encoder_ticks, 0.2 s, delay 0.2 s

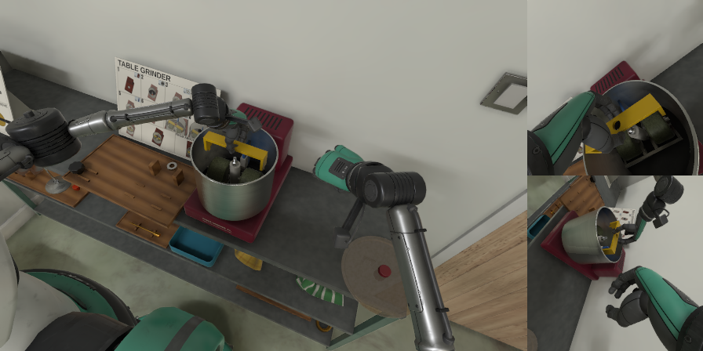R joints 20 81 0 117 92 -61 -53, 482 -331 360, 53 -21 -82, 36 93 -1, 20, tips 15 30 124, 24 64 125, 6 64 125, -10 41 66, -21 39 59. L joints 81 11 -72 81 44 -87 61, 562 -57 286, -2 0 -100, -100 5 2, 27, tips 15 -26 124, 24 -68 125, 6 -68 125, -10 -42 56, -22 -42 51. Torso joints 336. Base. Camera 68 -275 833, 60 16 -78, 34 -94 8
2272,2967,2044,3375,3099,1358,1444,20,15,30,124,24,64,125,6,64,125,-10,41,66,-21,39,59,2971,2170,1232,2974,2549,1058,2745,27,15,-26,124,24,-68,125,6,-68,125,-10,-42,56,-22,-42,51,336,0,0,2048

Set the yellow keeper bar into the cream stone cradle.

2269,2967,2046,3375,3099,1360,1444,20,14,29,124,25,65,125,6,64,125,-10,40,66,-21,39,59,2943,2176,1195,2975,2527,1094,2768,12,16,-43,120,23,-59,123,6,-59,122,-10,-43,56,-22,-42,51,337,0,0,2048
